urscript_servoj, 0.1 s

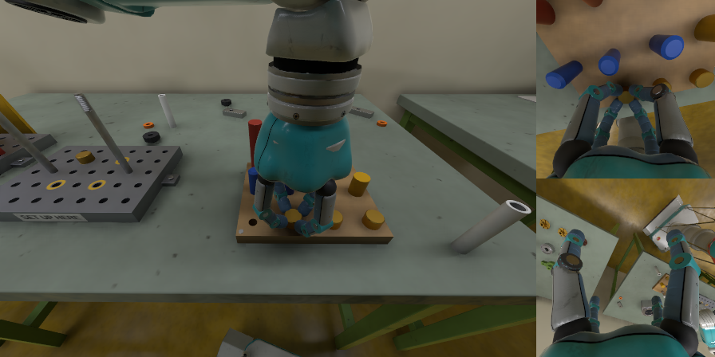R joints 95 104 -57 110 120 -115 -54, 312 -440 1196, 0 -1 -100, 0 100 -1, 126, tips 0 -73 123, 72 0 123, 0 72 123, -72 0 123. L joints 74 27 -79 119 -107 89 63, 294 39 855, 0 -1 -100, 73 -68 1, 17, tips 0 15 122, 15 0 123, 0 -15 123, -16 0 123. Torso joints 430. Base. Camera 157 26 1031, 71 23 -66, 31 -95 0
servoj([1.6557, 1.8157, -1.0003, 1.9142, 2.0982, -2.0065, -0.9487]) # right
rq_move(0) # right
set_thumb([0.000, -0.073, 0.123]) # right
set_index([0.072, 0.000, 0.123]) # right
set_middle([0.000, 0.072, 0.123]) # right
set_ring([-0.072, 0.000, 0.123]) # right
servoj([1.2887, 0.4658, -1.3707, 2.0744, -1.8621, 1.5476, 1.0986]) # left
rq_move(221) # left
set_thumb([0.000, 0.015, 0.122]) # left
set_index([0.015, 0.000, 0.123]) # left
set_middle([0.000, -0.015, 0.123]) # left
set_ring([-0.016, 0.000, 0.123]) # left
set_torso([0.430])
set_base([0.000, 0.000, 0.0000])

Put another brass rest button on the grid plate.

servoj([1.2954, 0.4671, -1.3630, 2.0790, -1.8525, 1.5534, 1.1020]) # left
rq_move(250) # left
set_thumb([0.000, 0.010, 0.119]) # left
set_index([0.004, 0.000, 0.117]) # left
set_middle([0.000, -0.003, 0.117]) # left
set_ring([-0.004, 0.000, 0.117]) # left
